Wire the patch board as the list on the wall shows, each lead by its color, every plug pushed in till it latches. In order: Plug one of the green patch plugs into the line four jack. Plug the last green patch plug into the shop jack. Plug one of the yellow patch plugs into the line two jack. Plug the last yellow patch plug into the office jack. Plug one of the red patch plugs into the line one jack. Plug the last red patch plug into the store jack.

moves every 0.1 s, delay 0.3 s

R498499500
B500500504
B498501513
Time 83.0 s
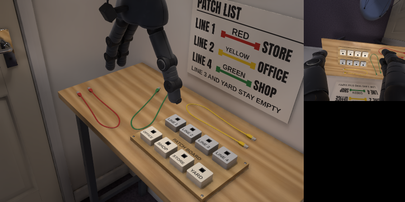C534 R495570379500600500434500575153t500408677i515590678m485590678e468447277

B496501525
B495502538
B494502549
B492503558
R499498500 B491503566
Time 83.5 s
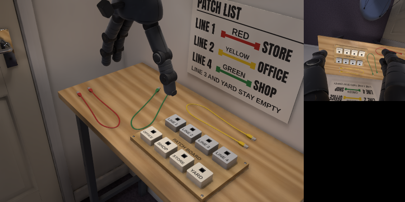C534 R491570391500600500428500570153t500408677i515590678m485590678e471447287

B491503571
B490503574
B490503575
B490504574
B491504570
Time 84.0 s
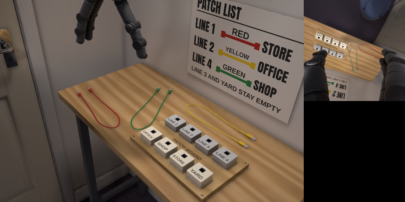C534 R466570433500600500412500547153t500408677i515590678m485590678e476447323

B492503563
B493502556
B494502545
B495502534
B497501522
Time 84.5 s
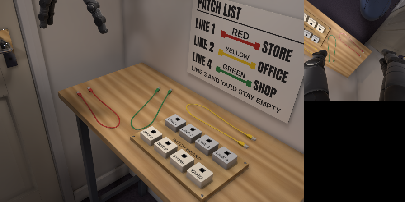C534 R438570460500600500403500526153t500408677i515590678m485590678e472447359

hold
hold
hold
hold
hold
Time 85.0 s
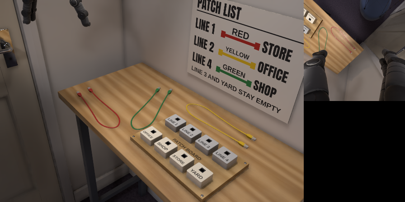C534 R429570467500600500402500519153t500408677i515590678m485590678e469447369

hold
hold
hold
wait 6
R503502500t500504500i500496500m500496500e508508502
R508506500t500512500i500488500m500488500e516515502
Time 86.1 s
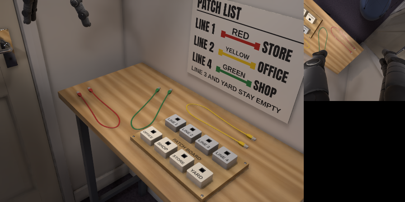C534 R429570467500600500402500519153t500408677i515590678m485590678e469447369

R514510501501501500500e522522503
R519513502501502500500t500510499i500490499m500490499e521522502
R522516503501502500500t500508499i500490499m500490499
R524519503501503500500t500507500i500489500m500489500
R526519503502503500500t500506500i500488500m500488500
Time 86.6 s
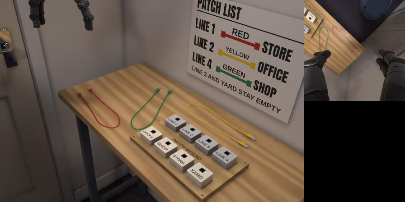C534 R437576468499600501402499521132t500422677i515576678m485576678e477454369

R527519503502503500500t500506500i500487500m500487500
R527520503502503500500t500507500i500488500m500488500
R528521504502503500500t500508500i500488500m500488500
R529521504502504500500t500508500i500488500m500488500
R529521504503504500500t500509500i500488496m500488496
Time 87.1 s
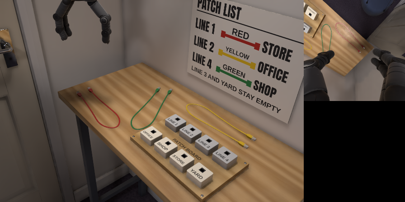C534 R450586470498600503403497526105t500431677i515559678m485559678e485463368

R530521503503504499500t500509500i500488490m500488490
R531522503503505499500t500510500i500487483m500487483
R531523504503505500500t500510500i500488486m500488486
R531523504503505500500t500511494i500489492m500489492
R533523504503505499500t500512489i500490498m500489498
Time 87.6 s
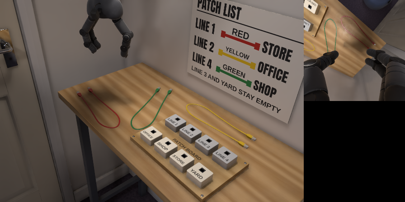C534 R468599473498600507406496533072t500445677i515539668m485539668e492473366

R533524504503505500500t500512484i500487499m500487499
R534525505504505500500t500512487i500490500m500493500
R535525505504505499500t500509493i500495500m500495500
R536526505503505499500t500507497i500497500m500497500
R536527505503505499500t500506500
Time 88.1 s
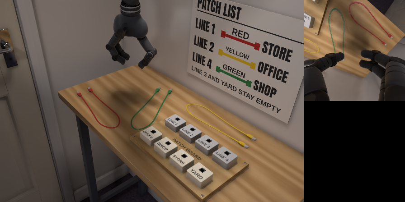C534 R487613476497599513409492542035t500464661i515521660m485522660e499485364

R536528506503504499500t500505500
R535528508503504499500t500507500
R531530511503504499500t500506500
R526530513t500506500e503518519
R516526514502501499500t500501499i500498499m500498499e499512523
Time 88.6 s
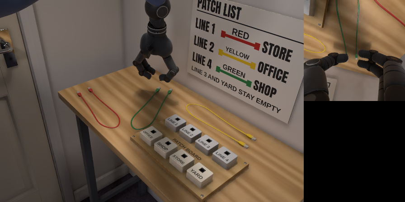C534 R508629480499599517413491549022t500474659i515519660m485519660e504496366

R507521514t500502500i500500501m500499500
R503514511t500502499i500498499m500498499
R501509508t500501500i500501500m500501500
R499504504
Rm500501501
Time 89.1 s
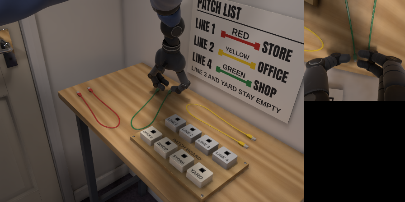C534 R517644488500598519414490551015t500480658i515518660m485517659e504501377

hold
hold
R499498499
hold
hold
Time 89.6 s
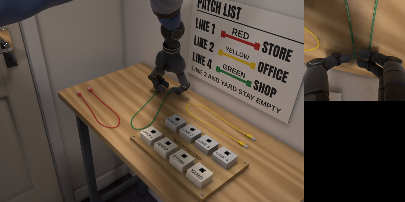C534 R517645489500598519414490551017t500480658i515519660m485519660e504502378

hold
R498497499
R497496499
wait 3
R499498500
R500499502
R501500504
R501501504500499501500
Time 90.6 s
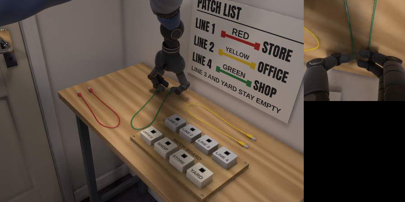C534 R516645489500598519414490551017t500480658i515519660m485519660e504502378

R501500504
R501500504500499500500
R500501503
R500501502
R500501502
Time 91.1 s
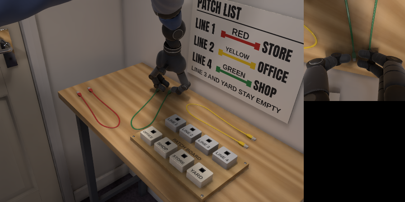C534 R517646491499598519414489550017t500480658i515519660m485519660e503503381

R500501502
R500502502
R499502501
R499501501
R499500501
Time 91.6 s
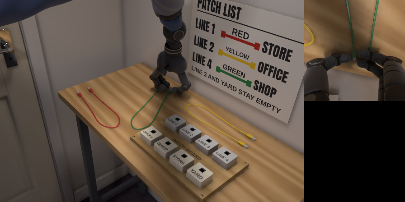C534 R518648493499598519414489549017t500480658i515519660m485519660e503504383

R500500501
R500501500
R499501500
R499498499t500500501
R498498499i500500501
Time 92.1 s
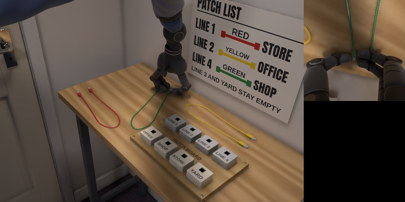C534 R518649494499598519414489549016t500480658i515519660m485519660e502504385

Rt500500501
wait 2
Rt500500501
hold
R498498499
R498497498
R498498498
R498499498
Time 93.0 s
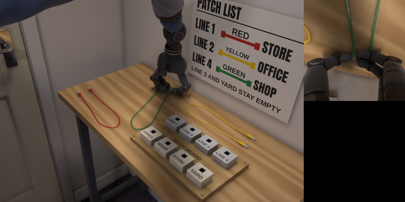C534 R518649494499598519414490549016t500480659i515518660m485519660e502504385

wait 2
R499499499
Rt500499500
hold
Rt500499500
Rt500505500i500495500m500495500
hold
R499498499i500495500m500495500
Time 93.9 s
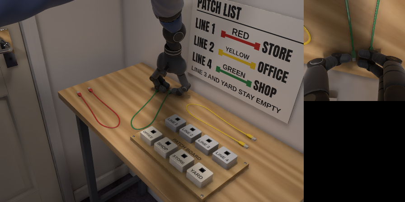C534 R518649494499598519414489549016t500480658i515518660m485519660e503504384

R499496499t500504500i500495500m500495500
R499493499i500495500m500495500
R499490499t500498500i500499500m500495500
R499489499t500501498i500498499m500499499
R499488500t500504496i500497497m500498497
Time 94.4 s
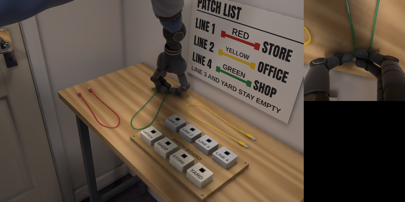C534 R518648494499598519414489549005t500485659i515513661m485512661e503504384

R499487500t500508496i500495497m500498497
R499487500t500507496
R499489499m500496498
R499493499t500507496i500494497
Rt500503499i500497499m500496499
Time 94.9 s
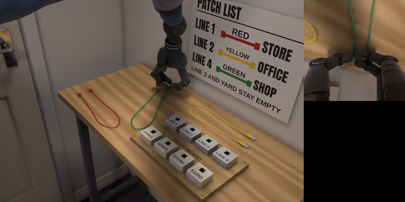C534 R518643494499598519414489549004t500485659i515512660m485511660e502501382

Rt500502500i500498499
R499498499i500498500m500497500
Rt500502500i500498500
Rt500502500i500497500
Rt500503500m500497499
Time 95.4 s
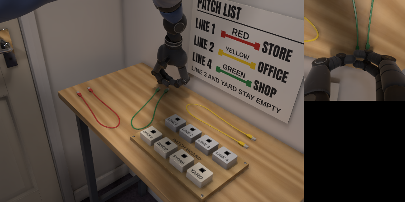C534 R518641494499598519414489549000t500492655i515506658m485506658e502500382

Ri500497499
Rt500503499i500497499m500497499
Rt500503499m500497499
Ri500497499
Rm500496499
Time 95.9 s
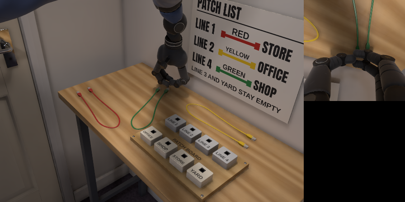C534 R518641494499598519414489549000t500493656i515505659m485505659e502500382

Ri500496498m500496498
R497499498t500501499i500499499m500499499
R494501495500499499500t500495501i500506500m500506500
R492503493t500488503i500511501m500511501
R491503492500499499500t500488503i500511501m500511501
R490504491500498498500t500492501i500509501m500509501
R490504491500498498500
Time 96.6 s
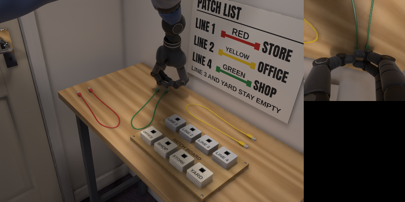C534 R516643492499598519413490548000t500488658i515510659m485509659e502500381

R491504492
R494503494499499499500
R495501496
R497499498500500500500
hold
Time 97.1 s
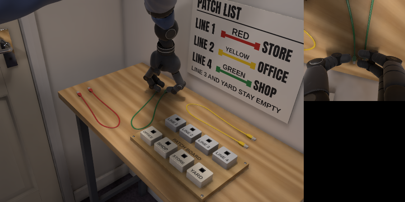C534 R512646488502598518412493546016t500481658i515518660m485518660e503500379

hold
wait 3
R500498499
hold
hold
hold
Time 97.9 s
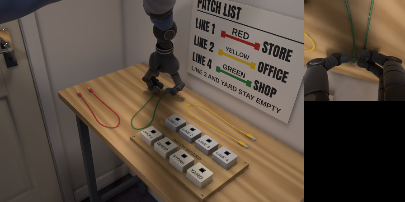C534 R512646488501598518412493546016t500481658i515519660m485518660e503500379

R499499500
R500500502
R501501503500499500500
R501502503
R501501503
R501500503
